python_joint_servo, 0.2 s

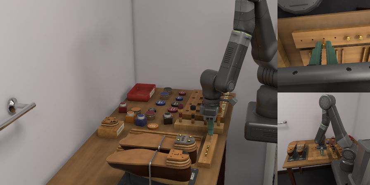R joints -53 36 120 0 24 53, 301 215 72, 0 0 -100, 0 100 0, 9. Torso joints 489. Base. Camera 128 1652 783, 30 -89 -35, -95 -30 -4
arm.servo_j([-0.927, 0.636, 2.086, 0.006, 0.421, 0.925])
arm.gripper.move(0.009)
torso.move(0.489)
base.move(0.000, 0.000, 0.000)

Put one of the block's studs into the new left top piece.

arm.servo_j([-0.935, 0.575, 2.068, 0.005, 0.500, 0.934])
arm.gripper.move(0.000)
